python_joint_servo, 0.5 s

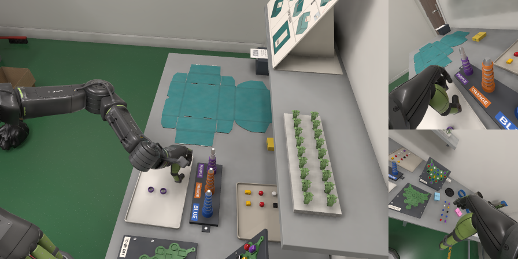R joints 120 36 -81 109 -94 96 -107, 444 -102 334, 0 0 -100, 100 0 0, 96, tips 15 -12 123, 21 106 124, 4 106 125, -13 107 122, -28 104 102. L joints 68 49 -74 93 32 -103 126, 558 385 45, 27 8 -96, -9 -99 -11, 20, tips 17 -22 107, 17 -72 108, 6 -43 73, -10 -41 63, -22 -39 58. Torso joints 348. Base. Camera 787 -288 913, -21 69 -69, 95 30 1
right.servo_j([2.093, 0.630, -1.419, 1.907, -1.639, 1.678, -1.876])
right.gripper.move(0.096)
right.move_thumb(0.015, -0.012, 0.123)
right.move_index(0.021, 0.106, 0.124)
right.move_middle(0.004, 0.106, 0.125)
right.move_ring(-0.013, 0.107, 0.122)
right.move_little(-0.028, 0.104, 0.102)
left.servo_j([1.180, 0.857, -1.291, 1.616, 0.554, -1.800, 2.199])
left.gripper.move(0.020)
left.move_thumb(0.017, -0.022, 0.107)
left.move_index(0.017, -0.072, 0.108)
left.move_middle(0.006, -0.043, 0.073)
left.move_ring(-0.010, -0.041, 0.063)
left.move_little(-0.022, -0.039, 0.058)
torso.move(0.348)
base.move(0.000, 0.000, 0.000)

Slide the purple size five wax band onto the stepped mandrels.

right.servo_j([2.094, 0.629, -1.419, 1.905, -1.639, 1.679, -1.877])
left.servo_j([1.097, 0.778, -1.276, 1.761, 0.611, -2.003, 2.445])
left.move_index(0.017, -0.071, 0.108)
left.move_middle(0.006, -0.043, 0.074)
left.move_ring(-0.010, -0.040, 0.066)
left.move_little(-0.021, -0.039, 0.060)
